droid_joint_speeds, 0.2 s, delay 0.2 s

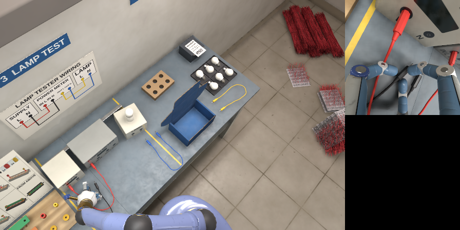R joints -68 44 -19 97 143 -33 -17, 485 360 8, 55 -15 -82, 14 -95 27, 22, tips 0 -19 133, 16 10 133, -16 10 133. Torso joints 457. Base. Camera 92 230 1437, 33 -29 -90, -54 -84 7

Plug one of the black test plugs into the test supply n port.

[0.00, 0.00, 0.00, 0.01, 0.00, 0.01, 0.01, 0.98, 0.000, 0.024, -0.011, -0.032, -0.017, -0.014, 0.028, -0.018, -0.018, 0.000, 0.000, 0.000, 0.00]
